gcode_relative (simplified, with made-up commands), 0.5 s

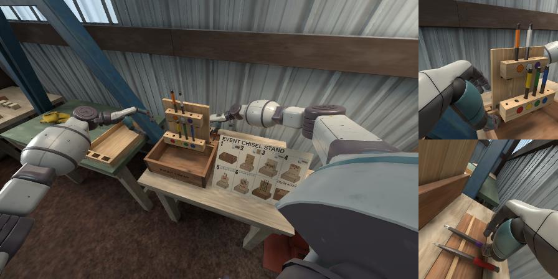R 785 -478 69, 21 15 -97, 79 56 25, 18, tips 21 39 153, 30 77 154, 6 77 155. L 810 -77 259, -30 -56 -77, -53 77 -36, 69, tips 21 -13 153, 30 -102 154, 6 -103 154. Base. Head -32 44. Camera 123 -44 734, 61 -38 -69, -53 -85 0

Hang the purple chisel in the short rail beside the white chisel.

T1 G91 G1 X0.6 Y0.5 Z-7.2 A0.2 B0.0 C-0.2 S18.0
T2 G91 G1 X0.0 Y0.0 Z0.0 A0.0 B0.0 C0.0 S69.2
